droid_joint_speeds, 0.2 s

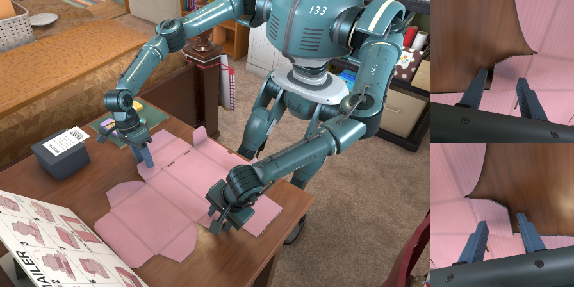R joints 77 20 -90 41 102 -73 17, 616 -162 22, -2 30 -95, 0 -95 -30, 44. L joints 79 19 -96 44 108 -69 20, 615 145 22, 0 -31 -95, 0 -95 31, 44. Torso joints 379. Base. Camera 969 447 724, -54 -49 -68, -67 74 0

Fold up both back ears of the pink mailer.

[0.05, -0.18, 0.02, -0.13, -0.03, -0.06, 0.07, 0.60, 0.05, -0.13, 0.03, -0.08, -0.02, -0.06, 0.07, 0.60, 0.001, 0.000, 0.000, 0.00]
